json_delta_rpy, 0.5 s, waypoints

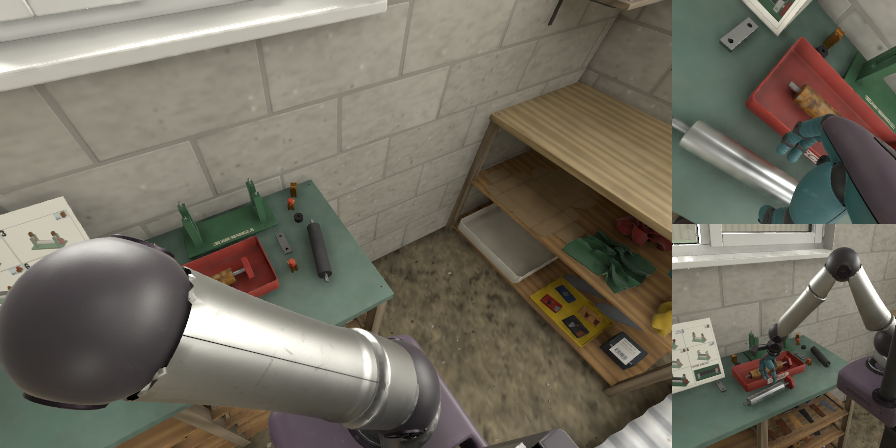R 379 313 97, -31 -6 -95, 95 4 -31, 56, tips 15 12 124, 24 82 126, 6 82 125, -10 40 66, -22 39 60. Base. Camera 8 120 803, 55 -30 -78, -47 -88 0

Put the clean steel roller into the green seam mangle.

{"arm": {"position": {"x": -1.4, "y": -3.9, "z": -70.5}, "rotation": {"roll": -0.1, "pitch": 0.1, "yaw": 0.5}, "thumb": {"thumb_x": -0.3, "thumb_y": -0.3, "thumb_z": 0.0}, "index": {"index_x": 0.0, "index_y": 0.6, "index_z": -0.1}, "middle": {"middle_x": 0.0, "middle_y": -0.2, "middle_z": 0.0}, "ring": {"ring_x": -0.1, "ring_y": -0.1, "ring_z": 0.1}, "little": {"little_x": 0.3, "little_y": 0.0, "little_z": 0.0}}}
